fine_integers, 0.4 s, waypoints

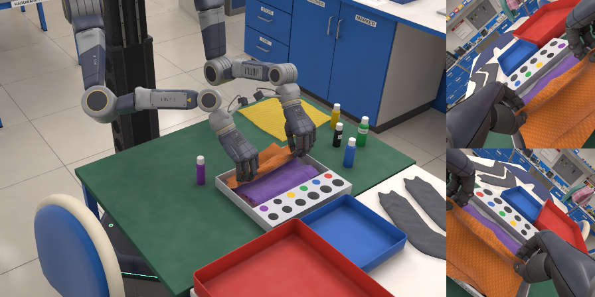R 589 7 67, 5 5 -100, 99 15 6, 1, tips 16 42 123, 21 56 125, 4 59 125, -12 52 122, -28 54 109. L 587 192 66, 6 -6 -100, -99 14 -6, 0, tips 16 -44 122, 21 -59 125, 4 -59 125, -12 -56 122, -27 -57 109. Base. Camera 1478 -718 958, -66 48 -57, 58 81 0
58857,721,6663,20448,23731,1144,102,1583,4157,12306,2092,5650,12536,362,5868,12452,-1235,5234,12160,-2787,5439,10943,58673,19151,6638,-20588,23655,-1262,0,1587,-4415,12181,2072,-5864,12455,431,-5936,12464,-1238,-5553,12158,-2741,-5697,10936,0,0,0

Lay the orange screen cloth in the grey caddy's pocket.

61936,702,5619,20459,23724,1151,0,1687,5120,11974,2036,4844,12237,376,5644,12353,-1236,5227,12161,-2779,5435,10944,61835,19167,5582,-20592,23647,-1264,0,1613,-4999,11967,2020,-5315,12251,441,-5697,12370,-1240,-5546,12160,-2734,-5693,10937,0,47,-3
